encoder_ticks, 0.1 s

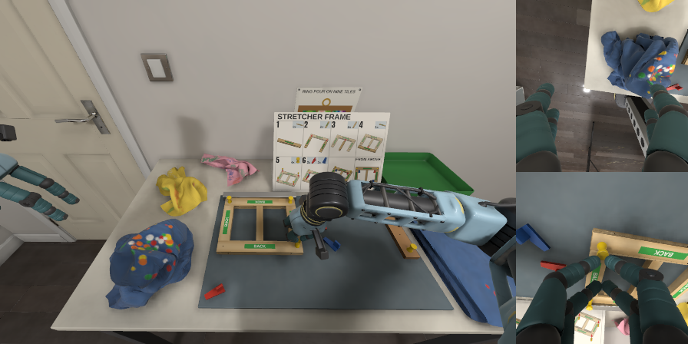R joints 69 58 -78 133 65 -87 -19, 401 -163 881, 25 3 -97, -5 100 2, 4, tips 19 -9 131, 19 11 132, -19 7 132, -19 -8 131. L joints 118 77 -91 107 -76 113 -58, 399 372 1082, 0 0 -100, 0 -100 0, 112, tips 19 66 131, 19 -66 131, -19 -66 131, -19 66 131. Torso joints 650. Base. Camera 136 -11 1357, 74 -11 -66, -14 -99 0
2837,2710,1162,3560,2786,1058,1829,4,19,-9,131,19,11,132,-19,7,132,-19,-8,131,3387,2926,1015,3263,1185,3334,1393,112,19,66,131,19,-66,131,-19,-66,131,-19,66,131,650,0,0,2048

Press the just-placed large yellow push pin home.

2837,2710,1161,3560,2786,1059,1829,0,19,-4,131,19,5,132,-19,4,132,-19,-4,131,3387,2926,1014,3263,1185,3334,1393,112,19,66,131,19,-66,131,-19,-66,131,-19,66,131,650,0,0,2048
